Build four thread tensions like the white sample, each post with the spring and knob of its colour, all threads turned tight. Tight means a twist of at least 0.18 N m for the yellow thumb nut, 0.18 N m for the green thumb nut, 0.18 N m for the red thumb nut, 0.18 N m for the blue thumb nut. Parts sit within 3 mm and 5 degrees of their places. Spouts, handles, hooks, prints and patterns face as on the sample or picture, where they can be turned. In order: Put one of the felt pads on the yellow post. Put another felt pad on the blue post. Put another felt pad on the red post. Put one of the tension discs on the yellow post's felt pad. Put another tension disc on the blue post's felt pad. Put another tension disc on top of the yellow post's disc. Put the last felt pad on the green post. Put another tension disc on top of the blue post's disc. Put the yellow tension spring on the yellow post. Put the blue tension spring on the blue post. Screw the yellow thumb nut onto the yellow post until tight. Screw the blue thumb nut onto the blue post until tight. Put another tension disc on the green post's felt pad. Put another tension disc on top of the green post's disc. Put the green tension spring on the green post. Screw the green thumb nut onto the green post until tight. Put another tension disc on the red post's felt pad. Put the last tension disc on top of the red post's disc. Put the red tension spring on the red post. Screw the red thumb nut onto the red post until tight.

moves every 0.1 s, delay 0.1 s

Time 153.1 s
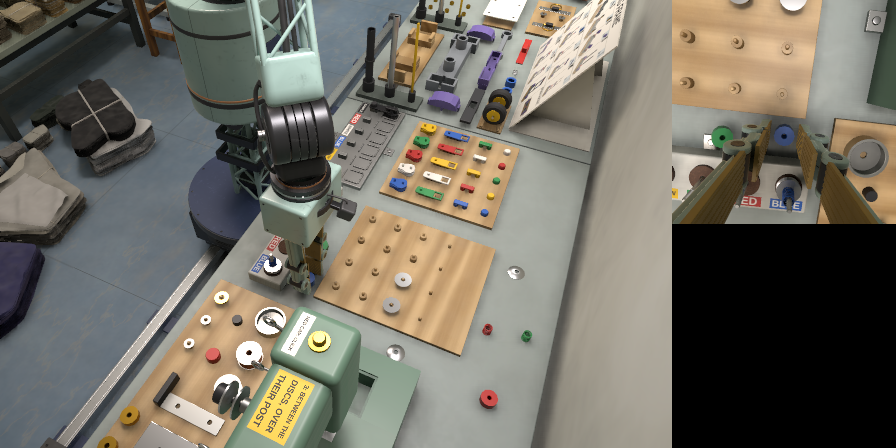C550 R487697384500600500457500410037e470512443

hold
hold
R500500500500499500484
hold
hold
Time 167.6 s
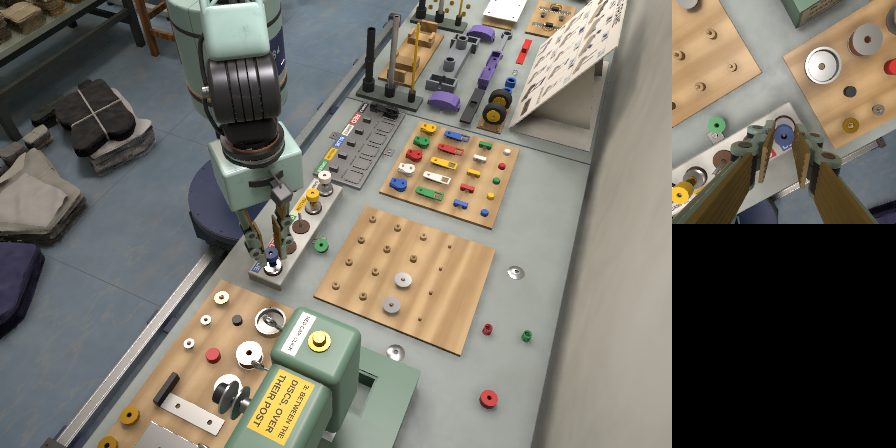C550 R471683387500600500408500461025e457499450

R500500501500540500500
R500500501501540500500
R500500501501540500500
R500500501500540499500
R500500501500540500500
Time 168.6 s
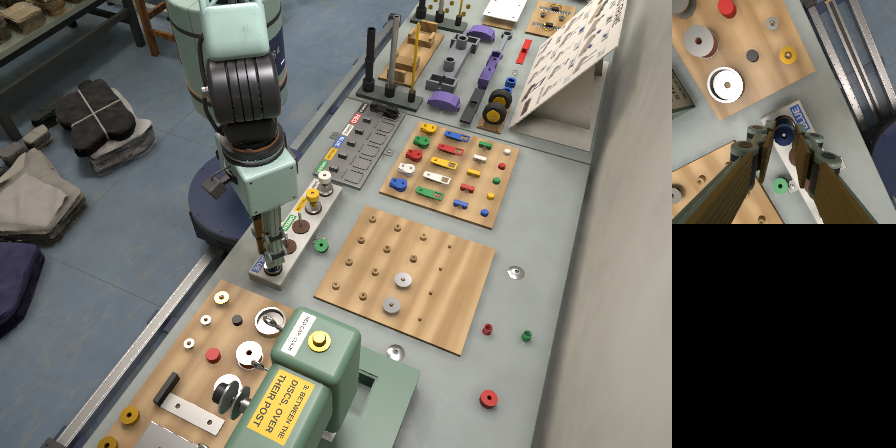C550 R471683387500600499456501590025e457499450

R500501501500540500500
R500501501500540500500
R500501501500540500500
R500500501501540500500
R500500501501540500500
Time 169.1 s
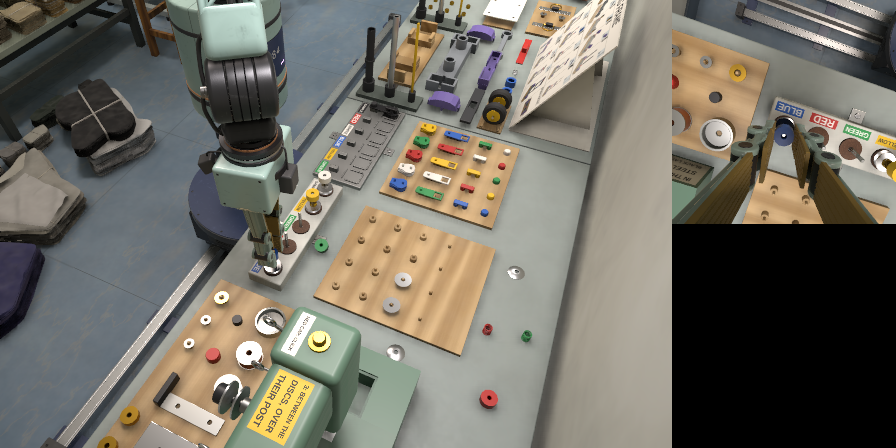C550 R471683388500600499531501595024e457499450

R500501501500540499500
R500501501500540499500
R500501500500533499500
R500500500501518500500
hold
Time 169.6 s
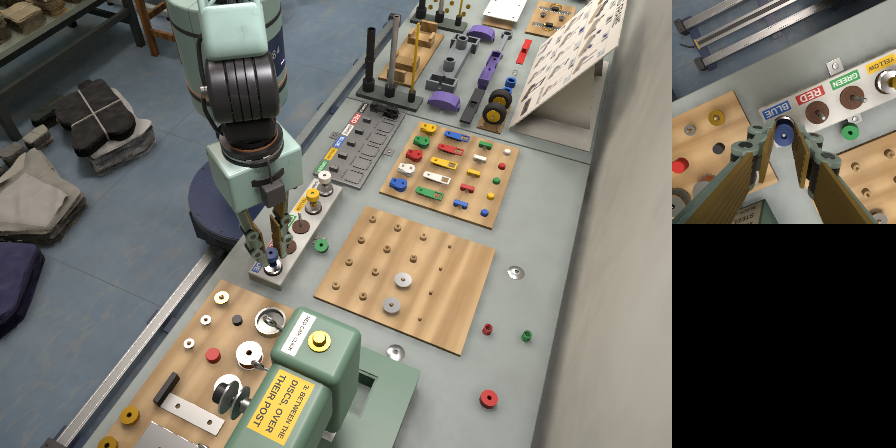C550 R471684388500600499586500551024e457499450

hold
R500500501500483500510
R500500501500466500508
R500500501500460500500
R500500500500459500500
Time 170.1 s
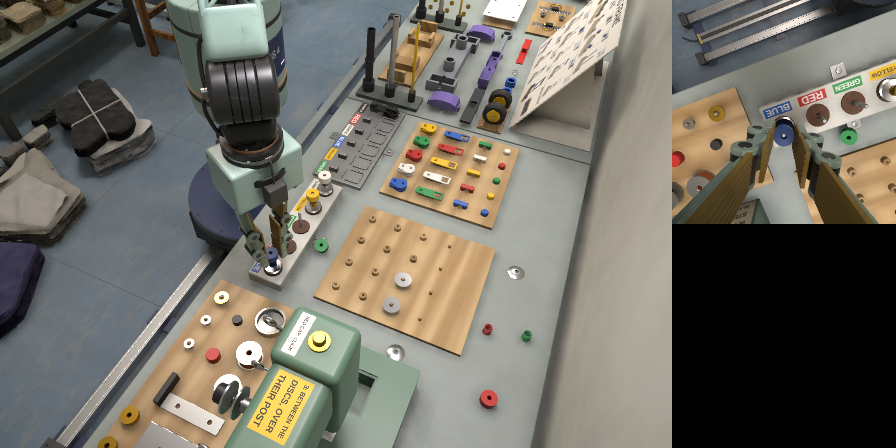C550 R471684388500600500569500573033e457500450

R501500499500460500500
R500500499500460500500
R500500500500460500500
R500500500500460500500
R500500500500460500500
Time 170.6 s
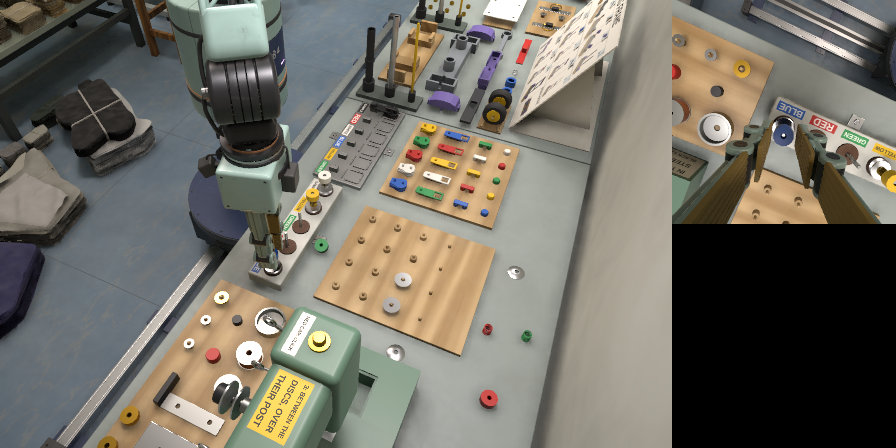C550 R471684388500600500507500600032e458500450

R500500500500460500500
R500500500500460500500
R500500500500461500500
R500500500500461500500
R500500500500460500500
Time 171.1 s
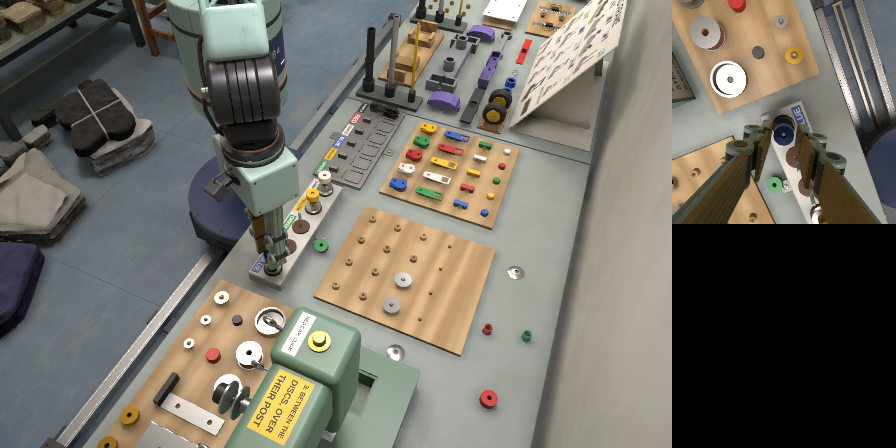C550 R471684388500600500436500577032e458500450

R500500500500460500500
R500500500500460500500
R500500500500460500500
R500500500500460500500
R500500500500461500500
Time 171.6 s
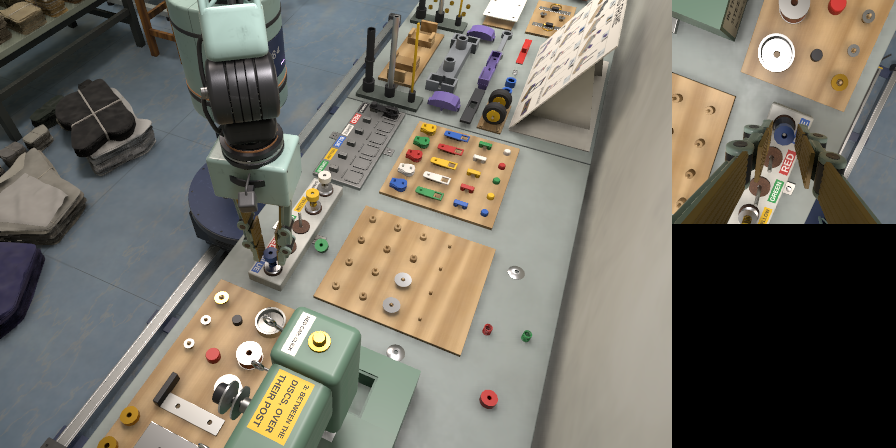C550 R471684388500600500400500504032e457500450

R500500500500460500500
R500500500500460500500
R500500500500461500500
R500500500500460500500
R500500500500460500500
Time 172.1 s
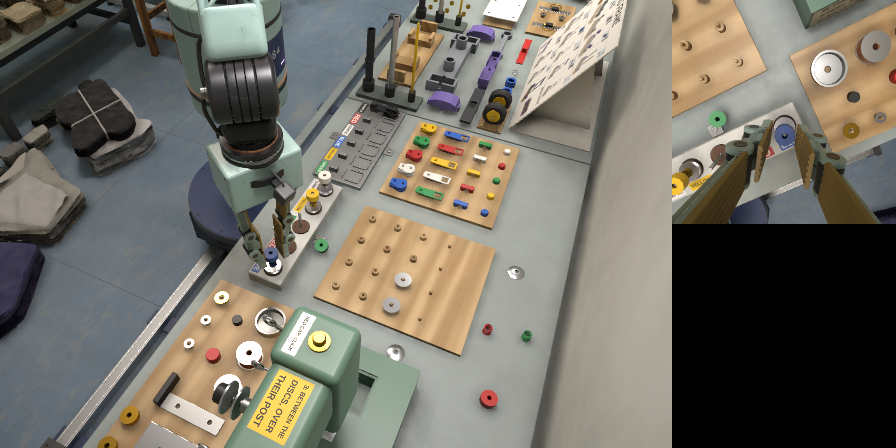C550 R471684388500600500424500435032e457500450

R500500500500460500500
R500500500500460500500
R500500500499460500500
R500500500499461500500
R500500500500461500500
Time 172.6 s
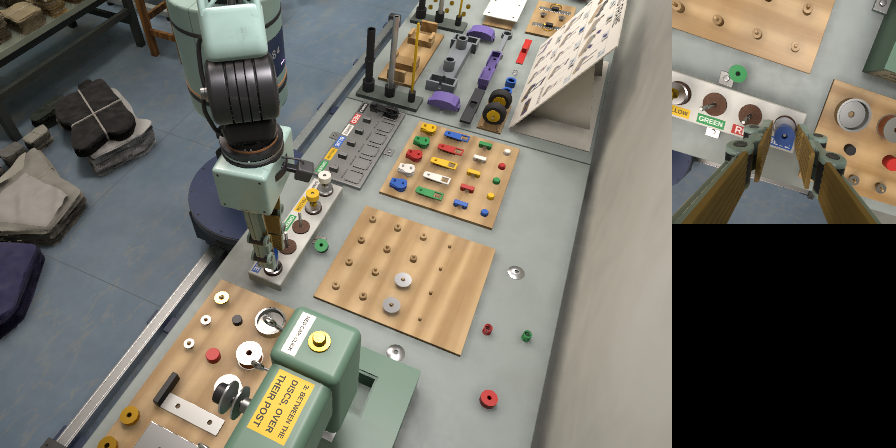C550 R471684388500600500483500401032e457500450

R500500500500460500500
R500500500500460500500
R500500500500460500500
R500501500500461500500
R500500500500460500500
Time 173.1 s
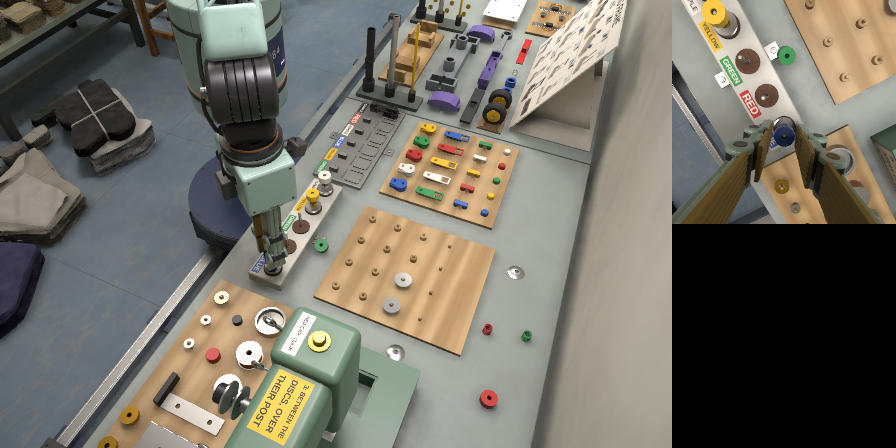C550 R471684388500600500561500421032e457500450

R500500500500460500500
R500500500500460500500
R500500500500461500500
R500500500499467500500
R500500500499482500500
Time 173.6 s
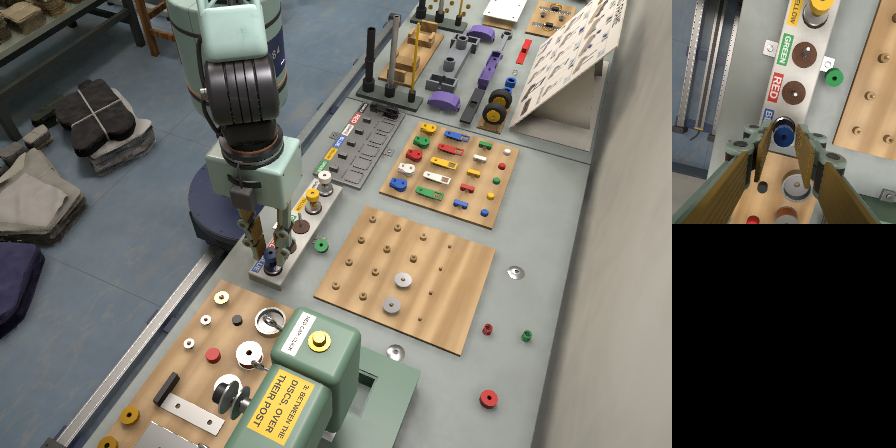C550 R471684388500600500599500484032e457500450

R500500500500495500500
hold
hold
R500500500500517500488
R500500500500534500500
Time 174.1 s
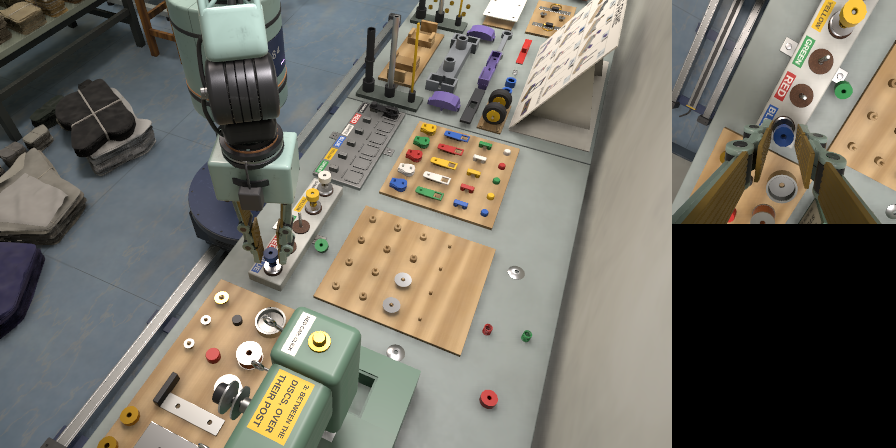C550 R471684388500600500600500493032e457500450

R500500500500540500500
R500500500500540500500
R500500500500540500500
R500500500500540500500
R500500500500540500500
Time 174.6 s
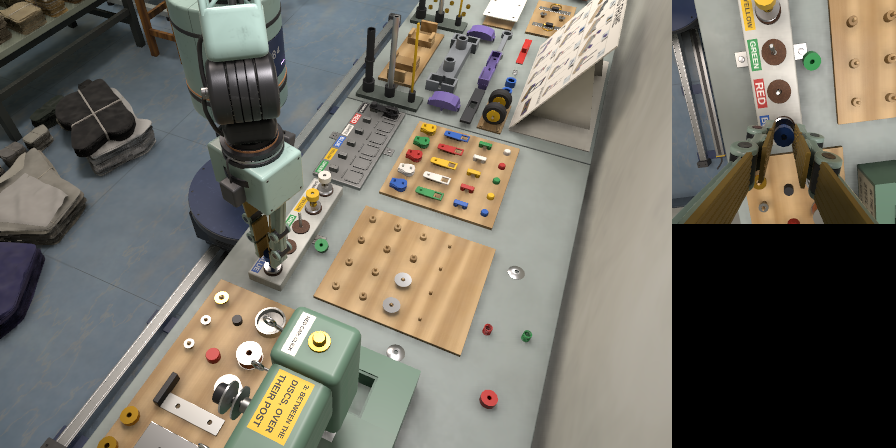C550 R471684388500600500566500425025e458500450

R500500500500540500500
R500500500500540500500
R499500500500539500500
R499500501500540500500
R499500501500540499500
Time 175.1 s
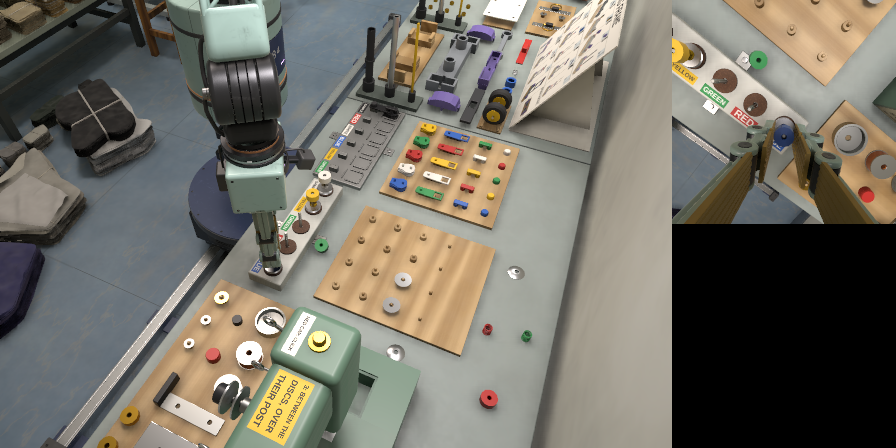C550 R471684387500600500496500400025e458500450

R500500501500540500500
R500500501501540500500
R500500501501540500500
R499500501500539499500
R500500501500540500500
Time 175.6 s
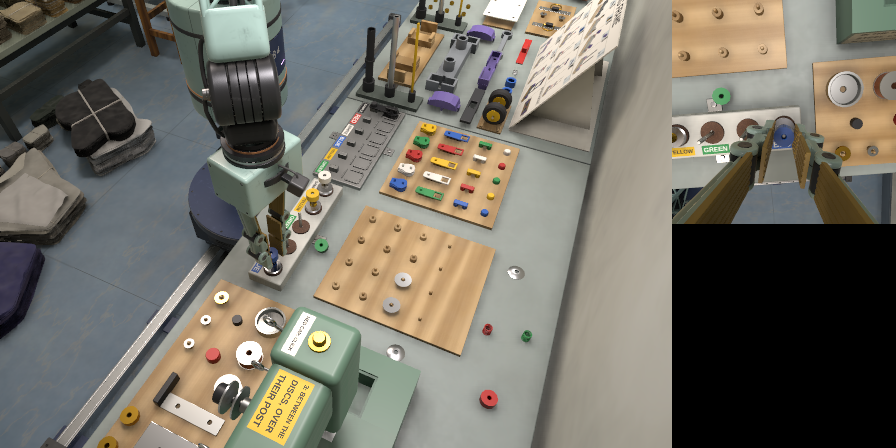C550 R471684387500600499429500430025e457499450

R500500501501540500500
R500500501501540500500
R500500501500540499500
R500500501501540500500
R500500501501539499500
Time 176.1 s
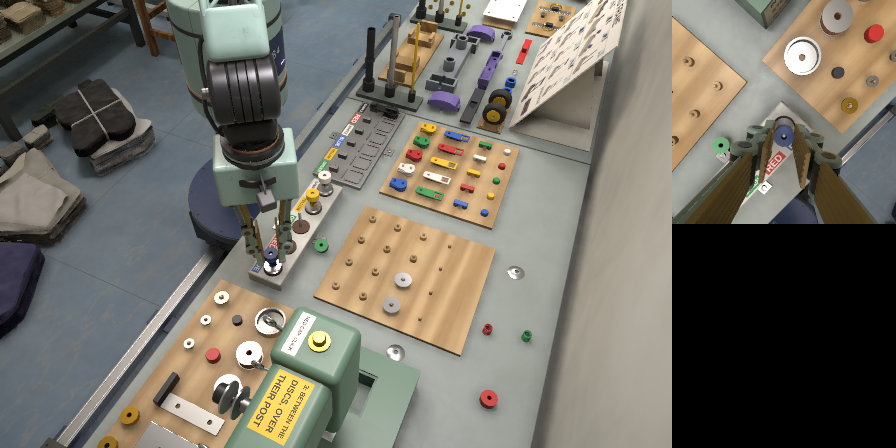C550 R471684387500600499400500491025e458500450

R500500501500539499500
R500500501500540500500
R500500501500540500500
R501500501500540500500
R501500501500540499500
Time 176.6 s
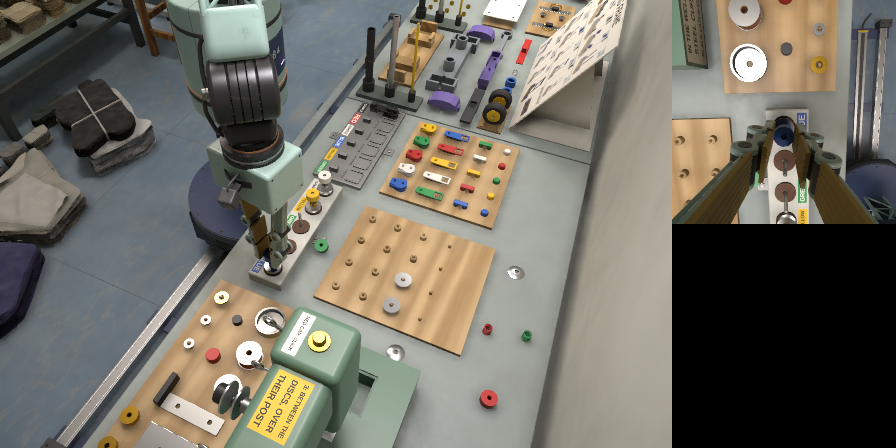C550 R471684387500600500421500562025e457500450

R501500501500540499500
R500500501501540499500
R500500501501540500500
R501500501500540500500
R501500501500540500500
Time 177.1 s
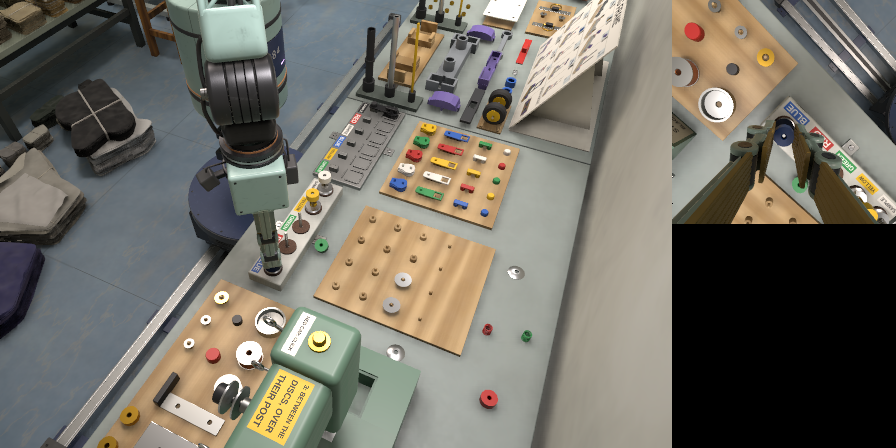C550 R471684387500600500486500599025e457500450

R501500501500540499500
R500500501500539499500
R500500500500540499500
R501500500501540500500
R501500500501540500500
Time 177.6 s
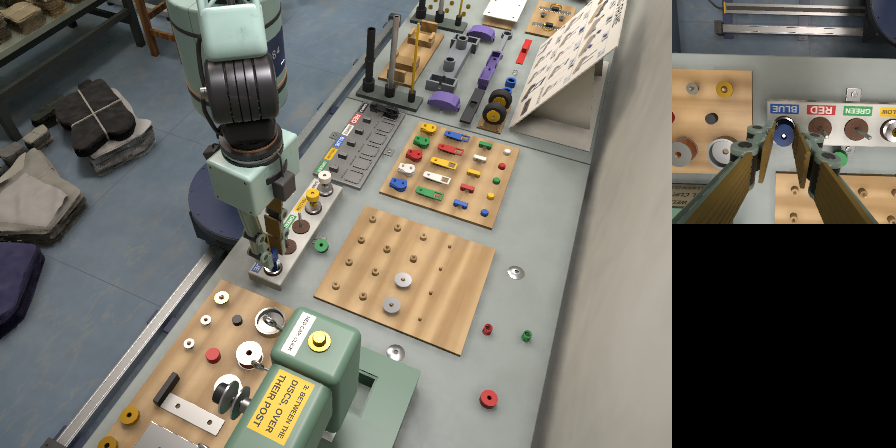C550 R471684388500600499564500577025e458500450

R501500500500533499500
R500500501499518499500
hold
hold
R500500500501483500510
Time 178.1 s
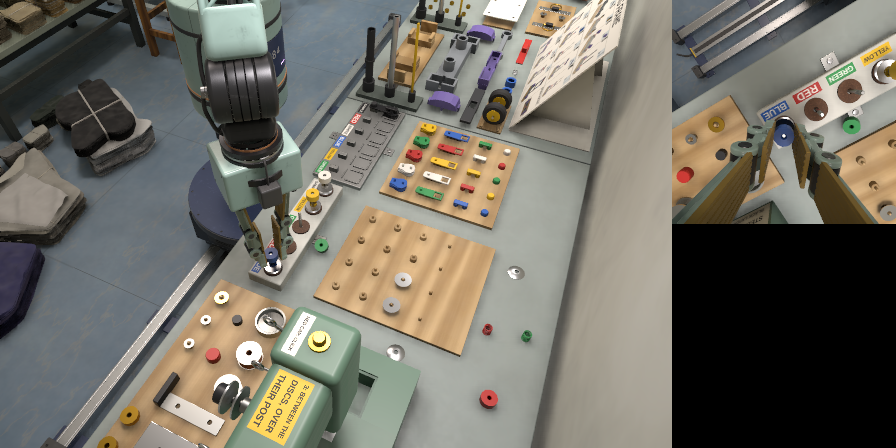C550 R471684388500600499588500547025e457499450

R500500500500466500507
R501500500500459500500
R501500500500459500500
R500500500500460500500
R499500500500461500500
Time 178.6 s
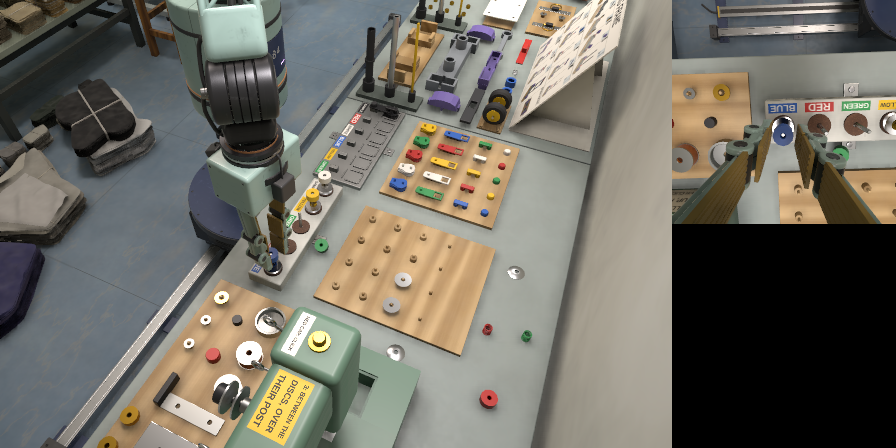C550 R471684388501600500550500587032e457500450

R500500500500460501500
R500500500500460501500
R500500500500460500500
R499500500500460500500
R500500500500461500500
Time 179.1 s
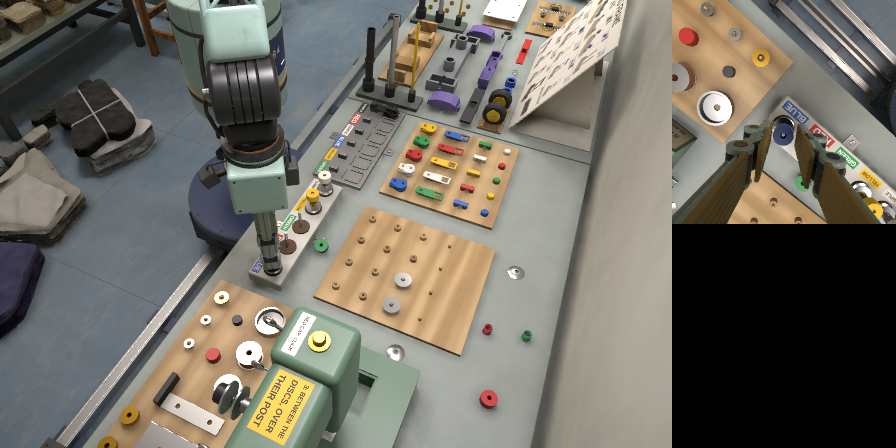C550 R471684388500600500469500595032e457500450

R501500500500460500500
R500500500500460500500
R500500500500461500500
R500500500500461500500
R500500500500460500500
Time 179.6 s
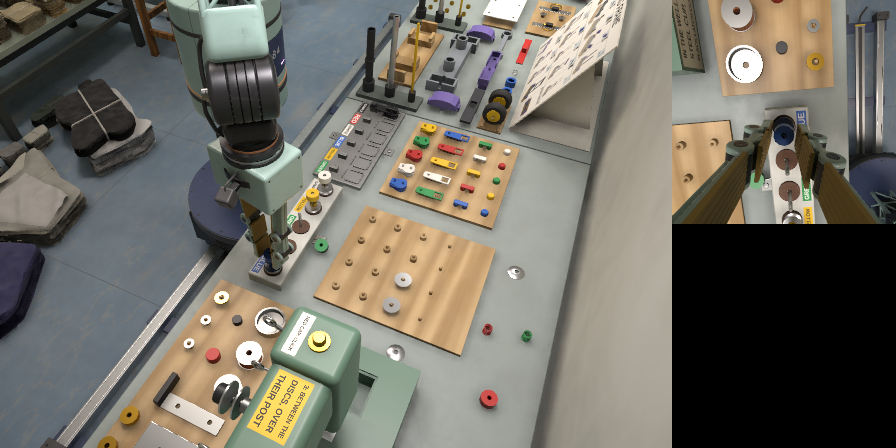C550 R471684388500600500416500555032e457500450

R500500500500460500500
R500500500500461500500
R500500500500460500500
R500500500500460500500
R500500500500460500500
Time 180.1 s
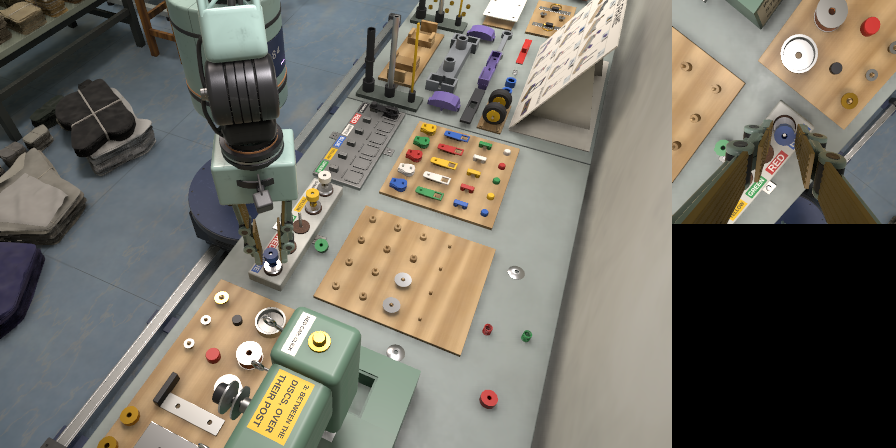C550 R471684388500600500402500482032e457500450

R500500500500460500500
R500500500500460500500
R500500500500461500500
R500500500499461500500
R500500500499460500500
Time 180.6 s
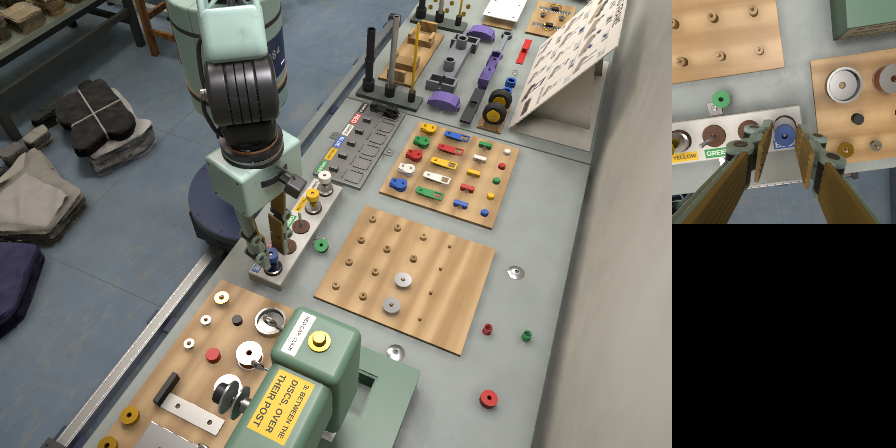C550 R471684388500600500441501419032e457500450

R500500500500460500500
R500500500500460500500
R500500500500460500500
R500500500500460500500
R500500500500460500500
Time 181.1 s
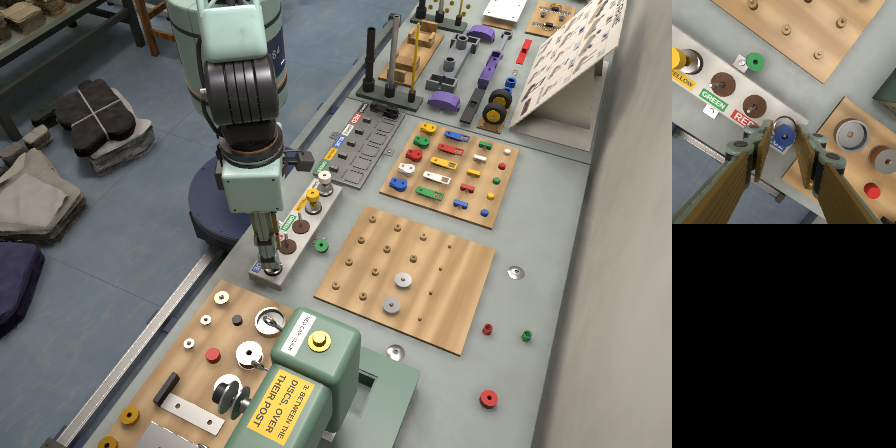C550 R471684388501600500521500402032e457500450

R500500500500461500500
R500500500499461500500
R500501500499460500500
R500500500500460500500
R500499500500460500500
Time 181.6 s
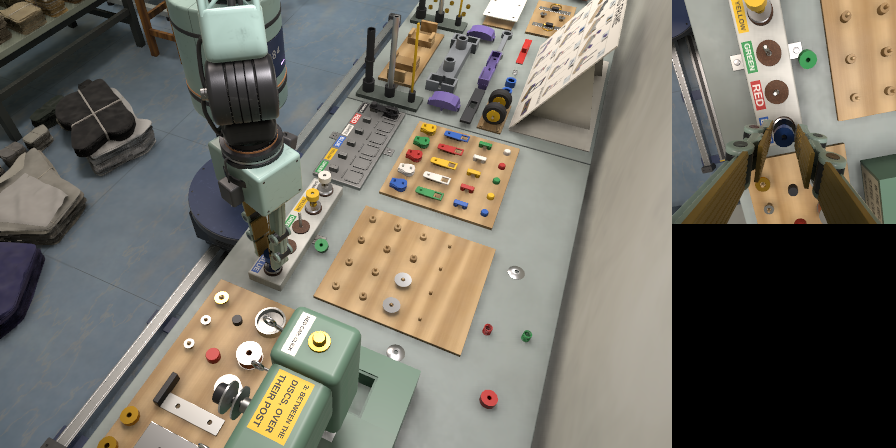C550 R471684388501600500578499437032e457500450

R500500500500460500500
R500500500500467500500
R500500500500482500500
R500500500
hold
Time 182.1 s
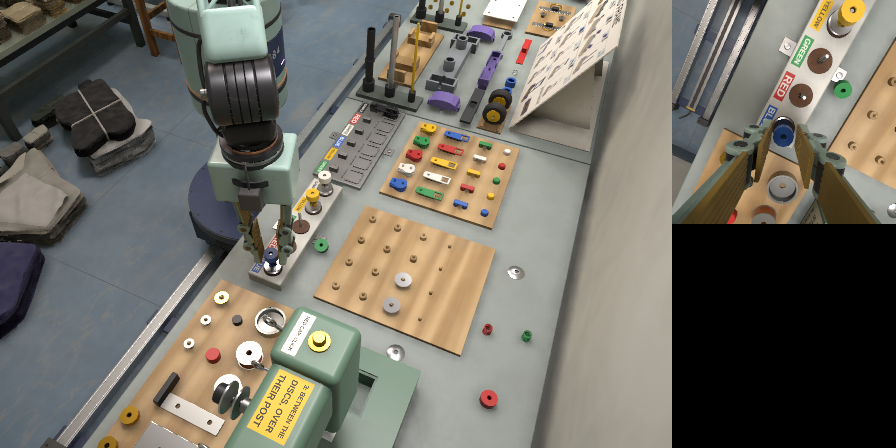C550 R471684388501600500600499494032e457500450

hold
R500500500500517500488
R500500500500534500500
R500500500500540500500
R500500500500540500500
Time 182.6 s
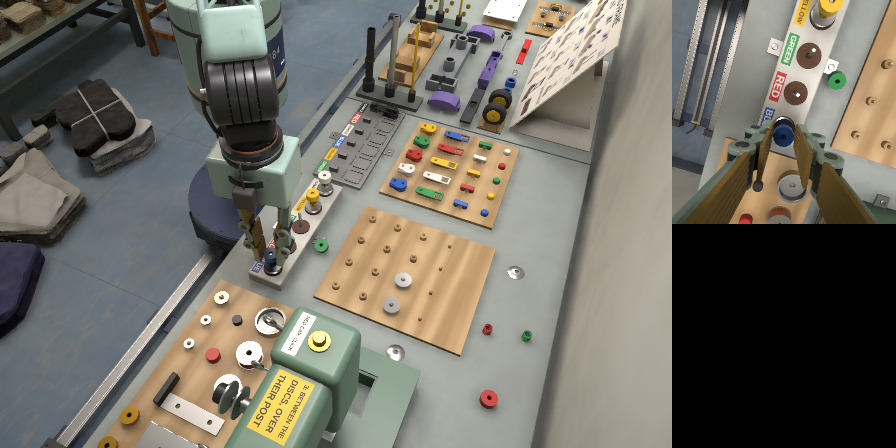C550 R471684388500600500595500469026e457500450

R500500500500540500500
R500500500500540500500
R500500500500540500500
R500500500500540500500
R500500500500540500500
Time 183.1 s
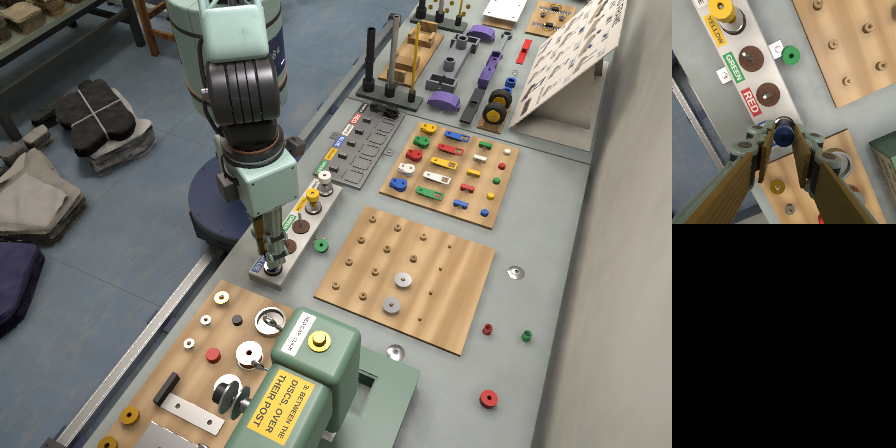C550 R471684388500600500548500412025e458500450

R499500500500540500500
R499500501500540500500
R499500501500540500500
R500500501500540500500
R499500501500540500500
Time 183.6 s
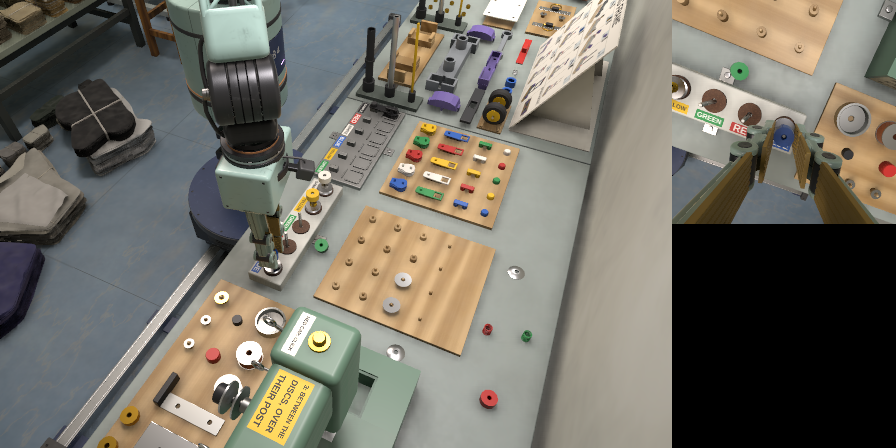C550 R471684387500600499474500404025e458500450

R499500501500540500500
R499500501501539500500
R500500501501539500500
R500500501500540500500
R500500501500540499500
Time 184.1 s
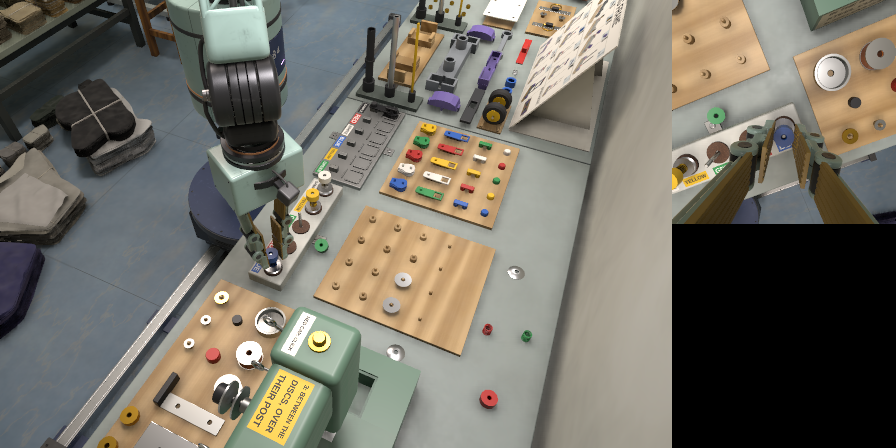C550 R471684387500600500415500448025e458500450

R500500501500540499500
R500500501501540500500
R500500501501540500500
R500500501500540499500
R500500501500540500500
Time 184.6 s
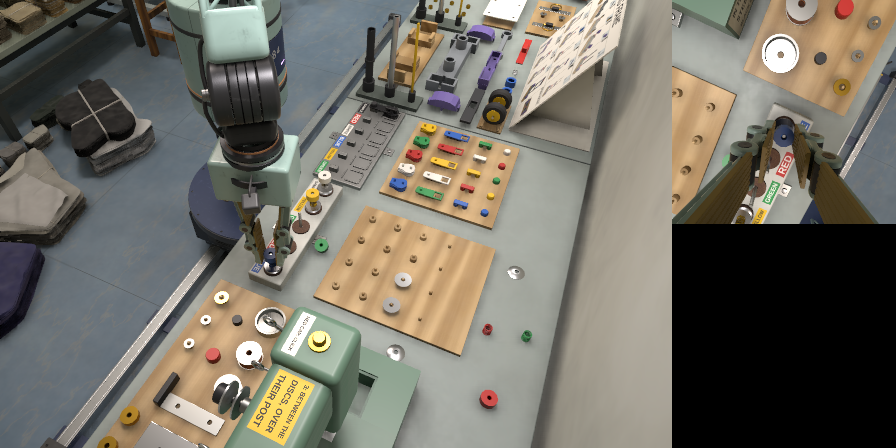C550 R471684387500600500402500521025e458500450

R500500501500540500500
R501500501501540499500
R501500501500540499500
R501500501500540500500
R501500501500539500500
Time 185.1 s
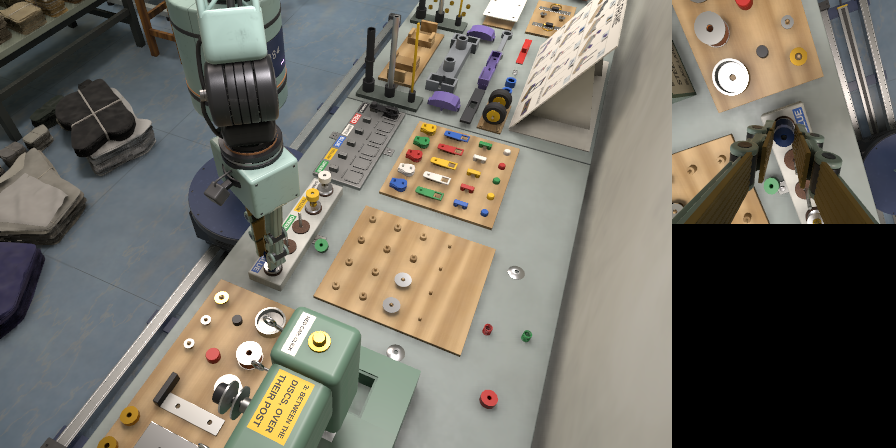C550 R471684387500600500450500587025e458500450

R501500501500539499500
R501500501500540498500
R501500501500540499500
R501500501501540500500
R501500500501540500500
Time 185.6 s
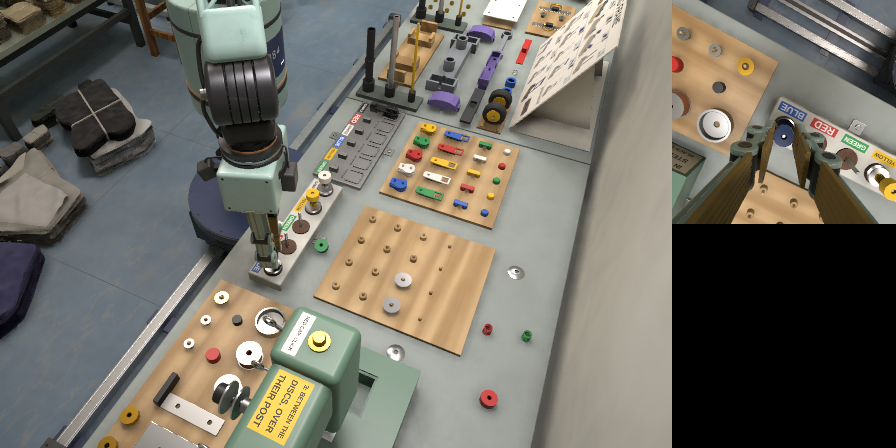C550 R471684388500600499516501599025e457500450

R501500500500540500500
R501500501500540499500
R501500500500540499500
R501500500500533500500
R501500500500518500500
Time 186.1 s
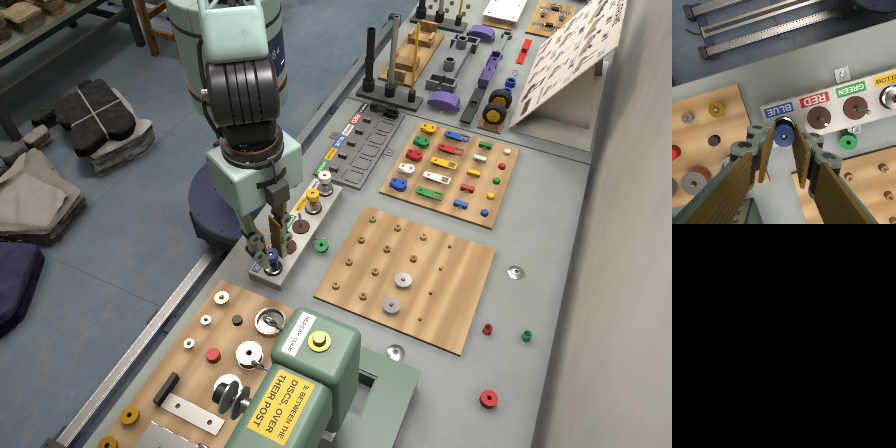C550 R471684388500600500583500555025e458500450

hold
hold
R500500500500482500510
R500500500500465500507
R500500500500459500500
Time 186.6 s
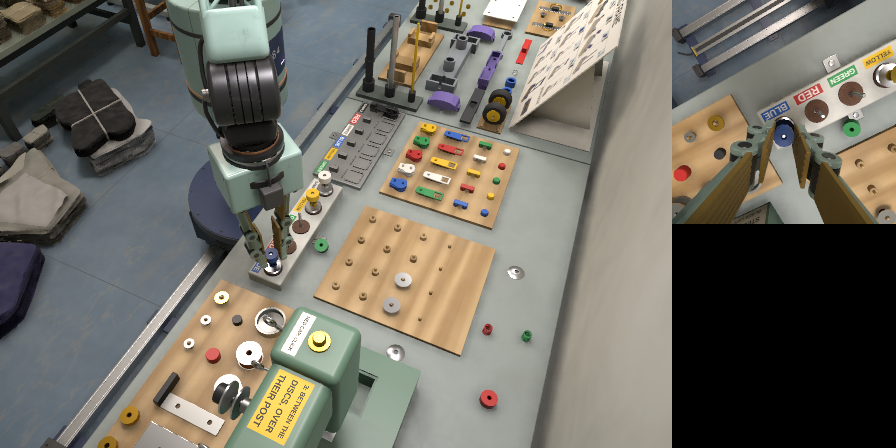C550 R471684388500600500583500556025e458500450

R500500500500459500500
R500500500500459500500
R500500500500459500500
R500500500500459500500
R500500500500459500500
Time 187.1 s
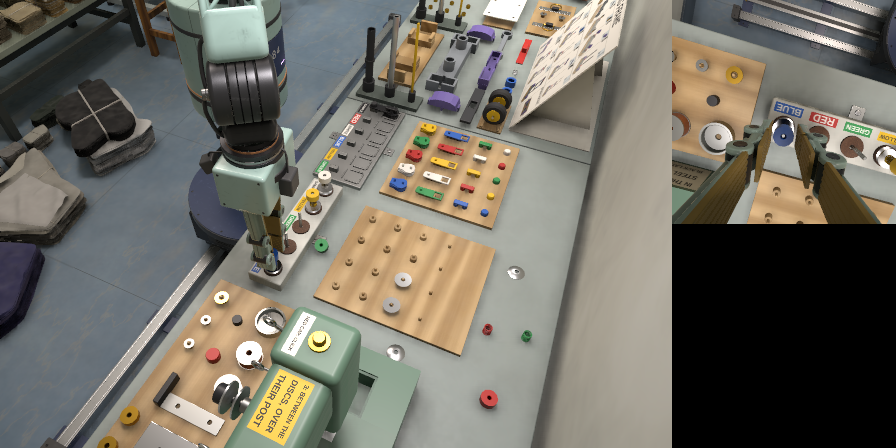C550 R471684388500600500512500599032e457500450

R500500500500460500500
R500500500500459500500
R500500500500459500500
R500500500500459500500
R500500500500460500500
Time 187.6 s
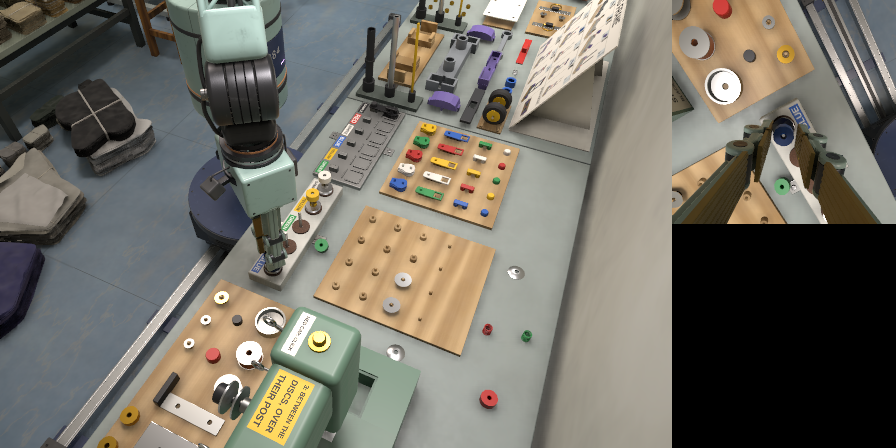C550 R471684388500600500439501579032e457500450

R500500500500460500500
R500500500500459501500
R500500500500459501500
R501500500500459500500
R500500500500460500500
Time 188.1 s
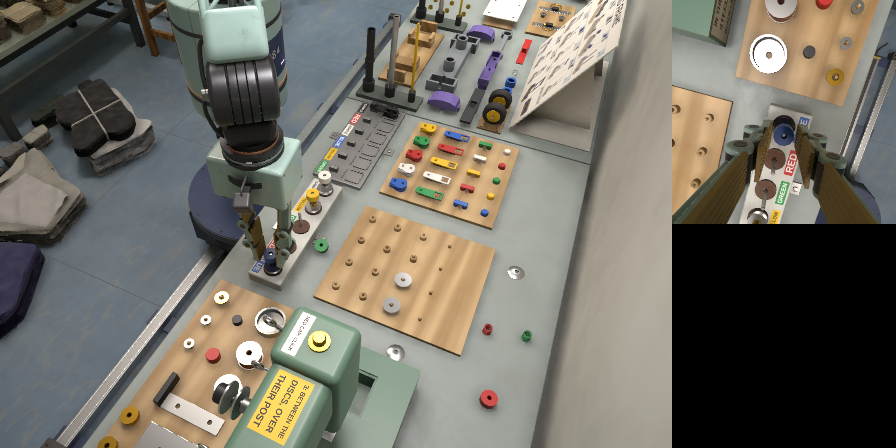C550 R471684388500600500402500522032e458500450

R500500500500460500500
R500500500500459500500
R500500500500459500500
R500500500500460500500
R500500500500460500500
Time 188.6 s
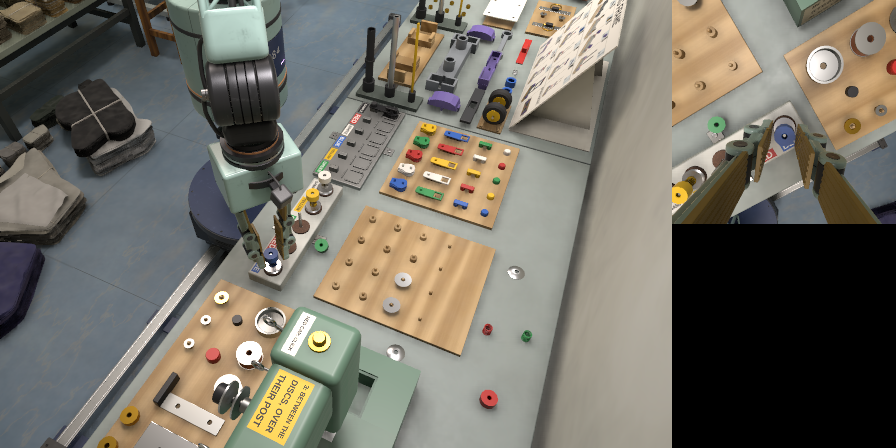C550 R471684388500600500419500441032e458500450

R500500500500459500500
R500500500500459500500
R500500500500460500500
R500500500500459500500
R500500500500459500500
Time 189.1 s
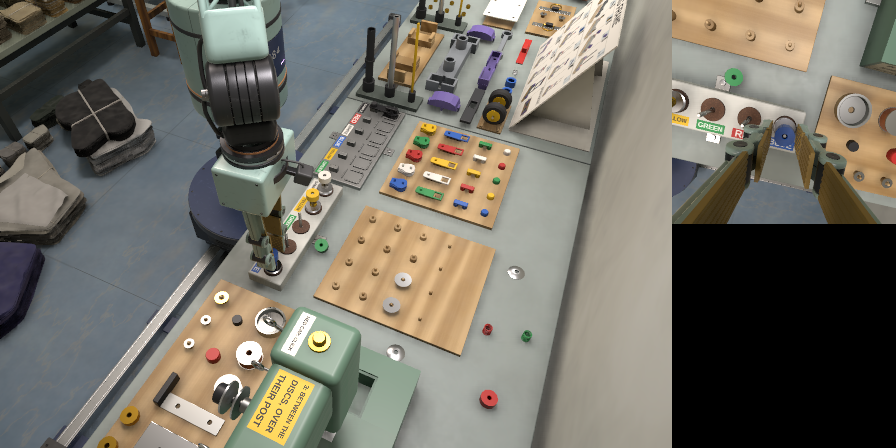C550 R471684388500600500484500401032e458500450

R500500500500460500500
R500500500500460500500
R500500500500459500500
R500500500499459500500
R500500500499470500500
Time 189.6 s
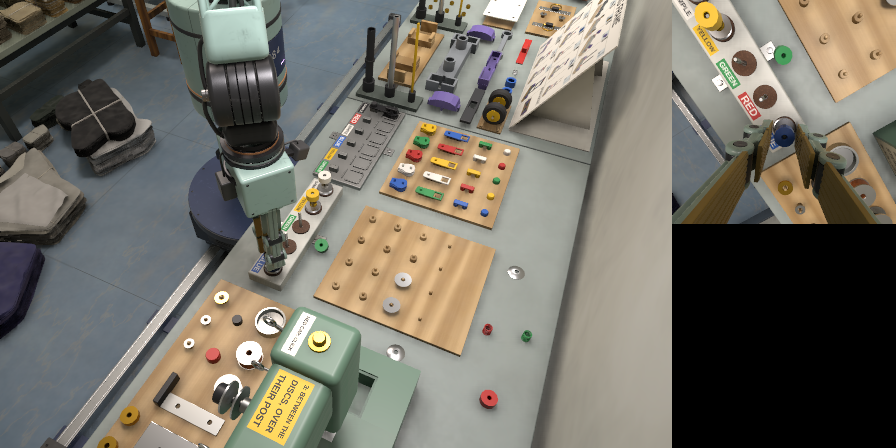C550 R471684388500600500558500418032e458500450

R500500500500487500500
hold
hold
R500500500500503500486
R500500500500517500500
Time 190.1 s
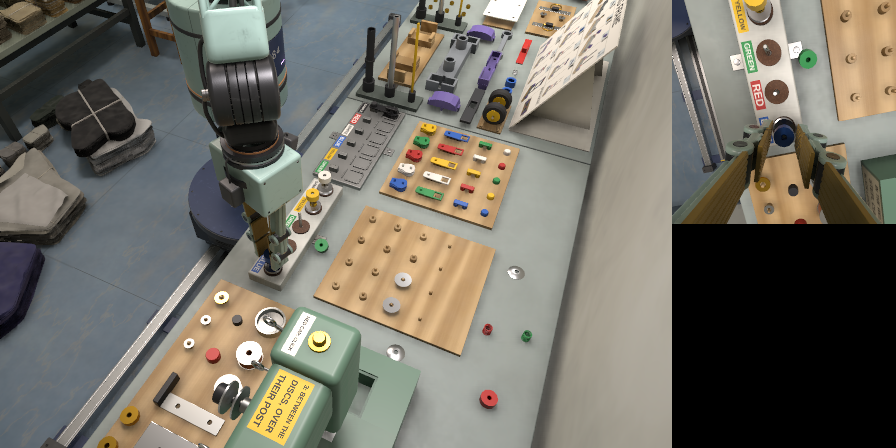C550 R471684388500600500572500431032e458500450

R500500500500533500500
R500500500500540500500
R500500500500541500500
R500500500500541500500
R500500500500484500500
